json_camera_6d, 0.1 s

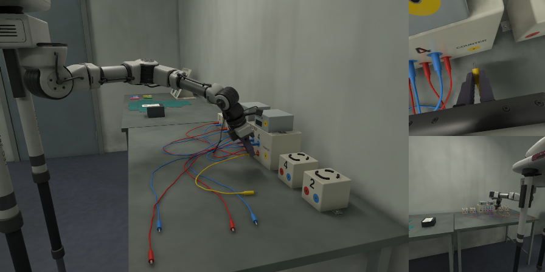R 171 59 1022, 42 83 35, 23 28 -93, 10. Base. Camera 1239, -1 -96 -29
{"arm": {"position": [0.171, 0.059, 1.022], "rotation": [0.878, -0.473, 0.069, 0.226, 0.282, -0.933], "gripper": 0.010}, "base": [0.000, 0.000, 0.000]}

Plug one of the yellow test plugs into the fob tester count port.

{"arm": {"position": [0.178, 0.068, 1.027], "rotation": [0.876, -0.472, 0.094, 0.251, 0.282, -0.926], "gripper": 0.000}, "base": [0.000, 0.000, 0.000]}
